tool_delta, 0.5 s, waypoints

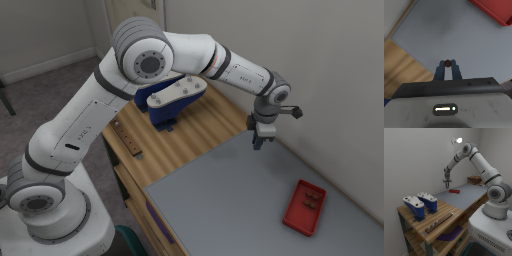R 218 674 569, 0 100 0, 2 0 -100, 16. Base. Camera 810, 1 73 69, 100 -2 0

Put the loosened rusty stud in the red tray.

R627649538500501542484 B500500500
